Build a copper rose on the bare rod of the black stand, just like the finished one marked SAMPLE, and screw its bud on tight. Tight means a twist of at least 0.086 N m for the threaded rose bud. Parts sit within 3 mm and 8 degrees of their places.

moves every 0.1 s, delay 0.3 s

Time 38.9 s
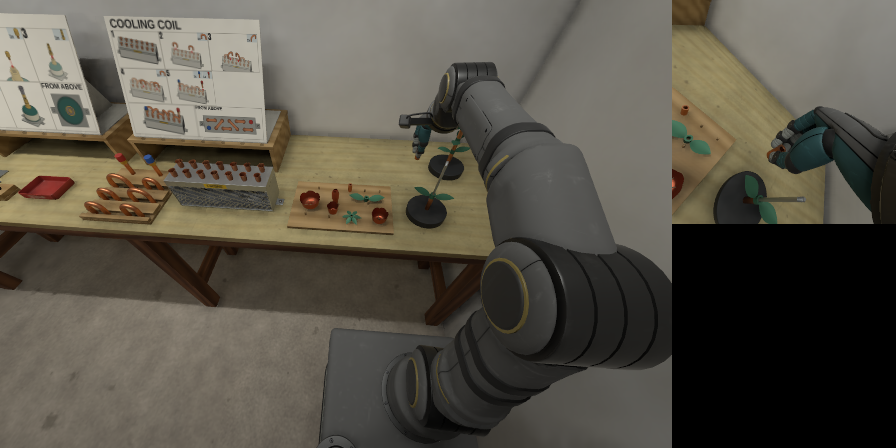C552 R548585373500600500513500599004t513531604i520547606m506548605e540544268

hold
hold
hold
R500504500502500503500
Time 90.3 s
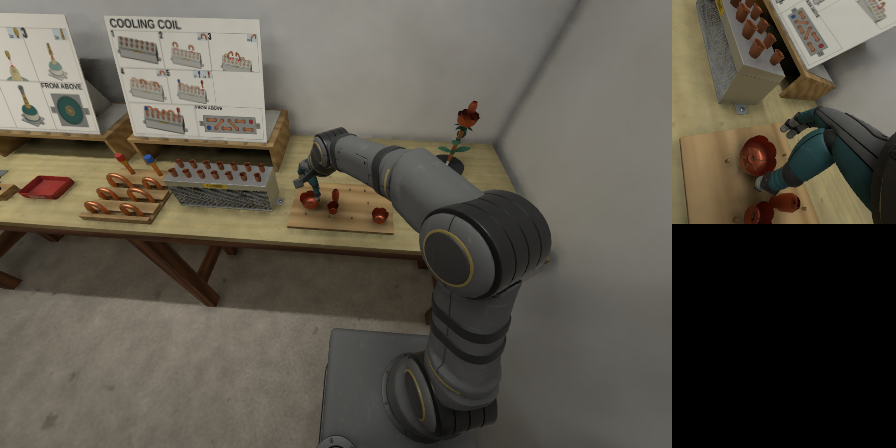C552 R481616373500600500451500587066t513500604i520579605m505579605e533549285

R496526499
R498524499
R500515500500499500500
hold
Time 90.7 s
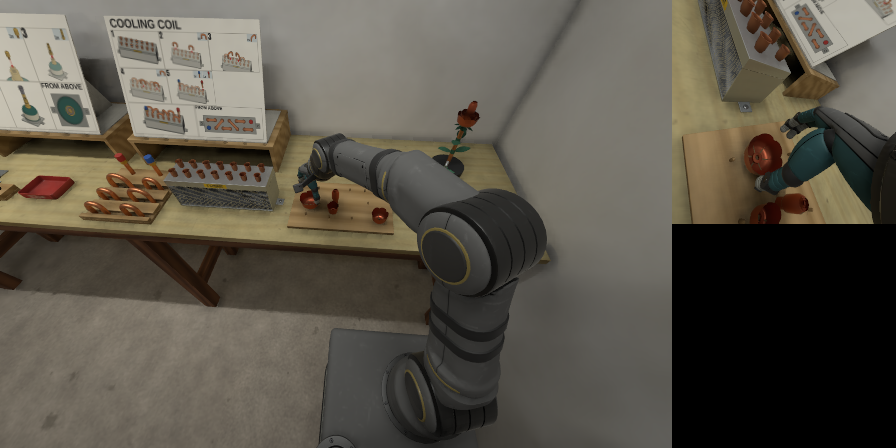C552 R480619372500600500451500587066t513500604i520579605m505579605e532549285

hold
R500500500t500503500i500497500m500497500
Rt500505500i500495500m500495500
Rt500505500i500494500m500495500
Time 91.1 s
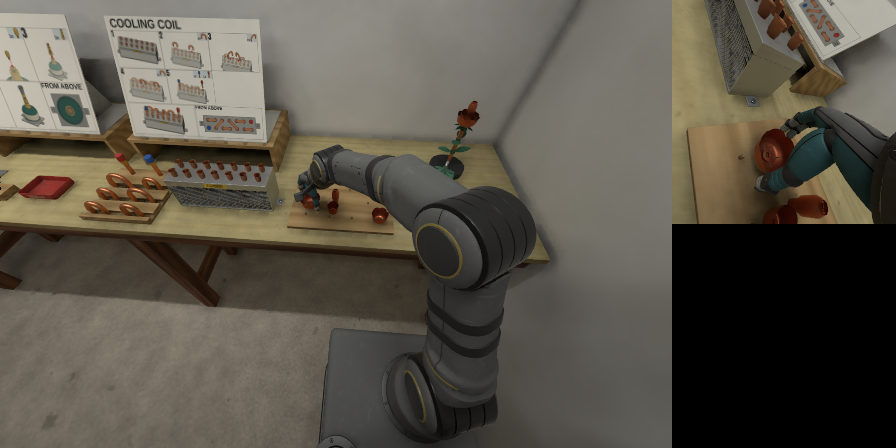C552 R480625372500600500450500587066t513500604i520579605m505579605e532550287

Rt500505500i500494500m500495500
Rt500505500i500495500m500495500
Rt500505500i500495500m500495500
Rt500499500i500499500m500495500
Rt500504500i500498500m500499500
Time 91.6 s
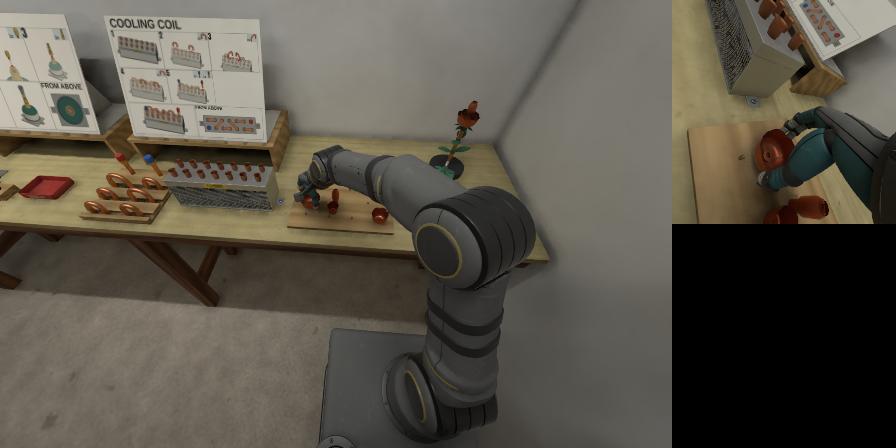C552 R480625372500600500450500587055t513505604i520573605m505573605e531550287

Rt500510500i500496500m500498500
Rt501516499i500494500m500496499
Rm500494499
Rt501514499i499492500m500492499
hold
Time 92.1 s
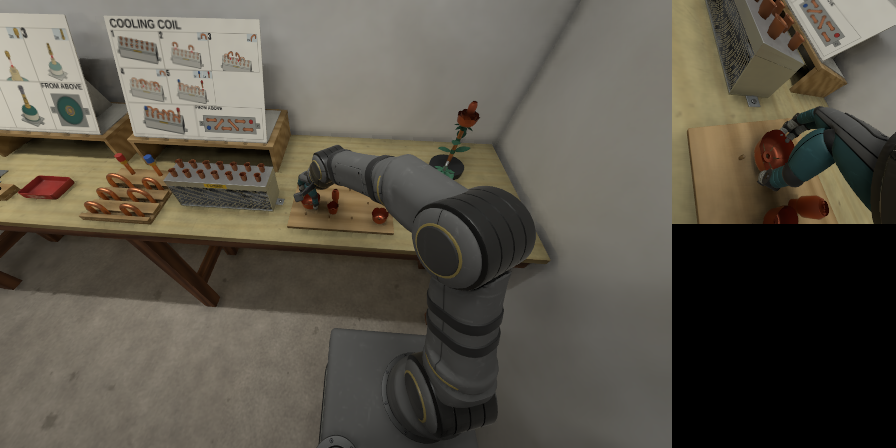C552 R479625372500600500450500587052t513506604i520570605m505570605e531550287

hold
R501491500i499492499
R501481500
R503466500500501500500
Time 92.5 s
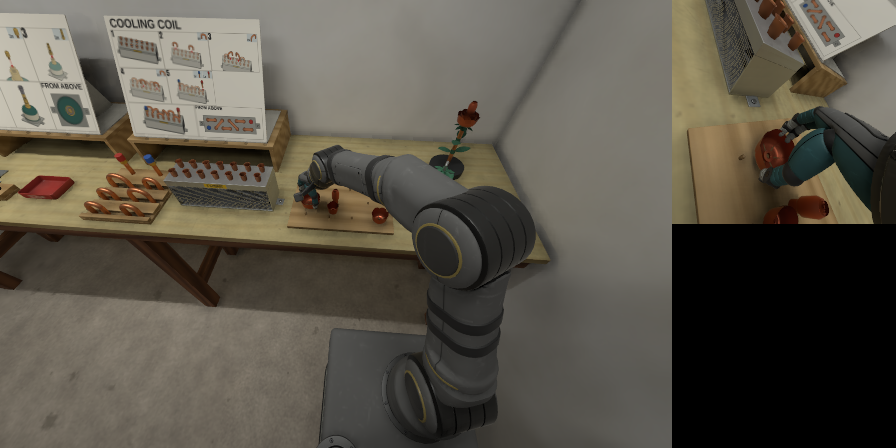C552 R479625372500600500450500587049t513508605i520570606m505570605e531550287

R508455500
R522451499500504500500
R537454498500506500500
R550462497499508500500
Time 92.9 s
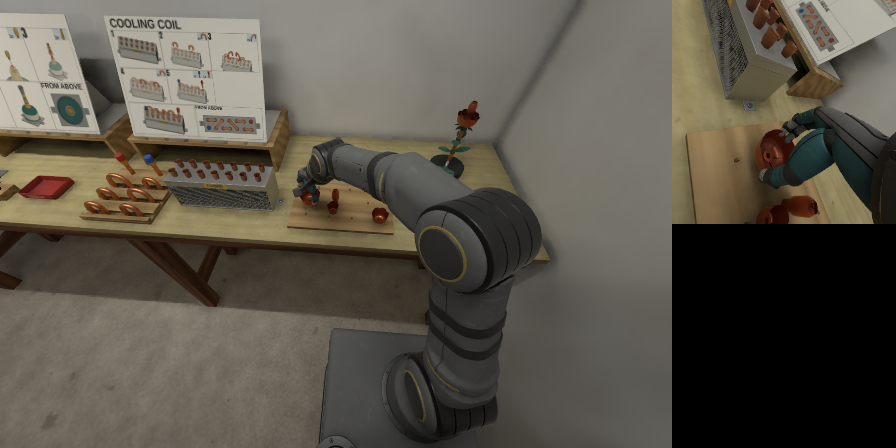C552 R480622372500600500451500587049t513508605i520569605m505570605e532549286

R557468496499509500500
R561473496500510500500
R562474495500511500500
R562474496500511500500
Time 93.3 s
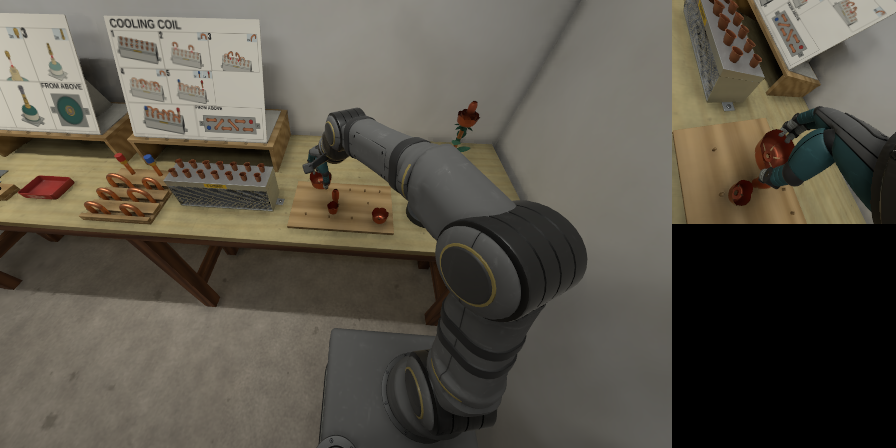C552 R488605372500600500455500589049t513508605i520569605m505570605e535546278

R562474496499511499500
R562475496499510499500
R562475496500510499500
R562475496500510500500
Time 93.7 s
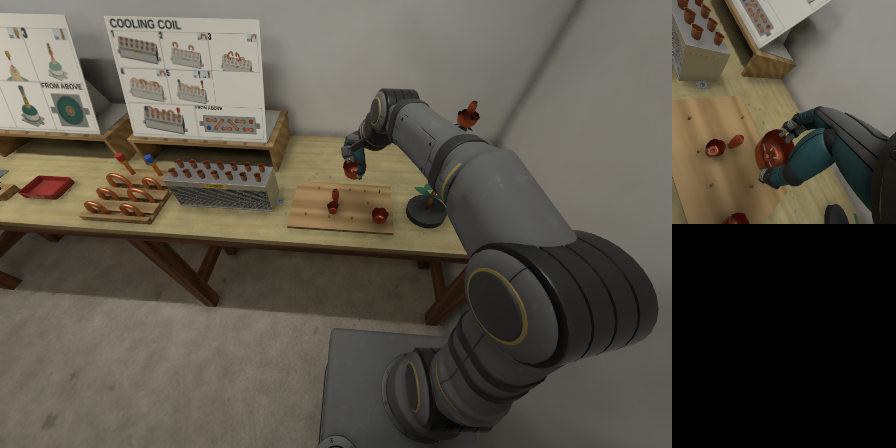C552 R512594370500600500468500595049t513508605i520569605m505570605e538544269

R561474496500511500500
R561477496499512500500
R560481496499512500500
R555488496500513499500
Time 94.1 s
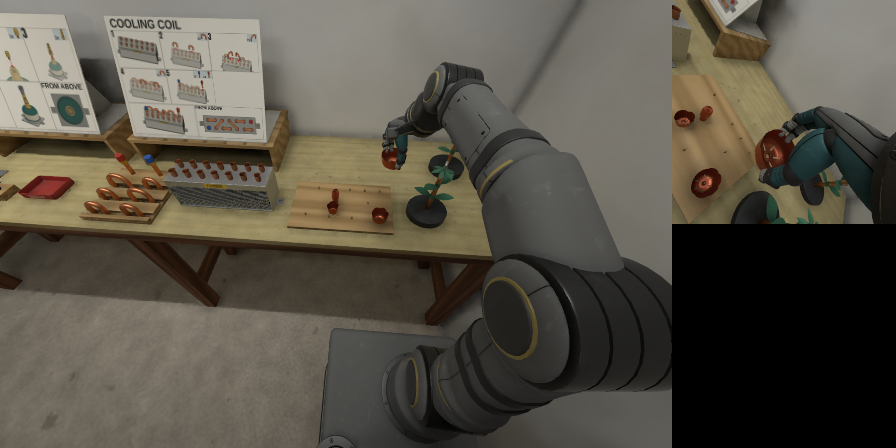C552 R531587369500600500479500598049t513508605i520569605m505570605e539544265

R547493497500513499500
R531496498
hold
R504500500500501500500
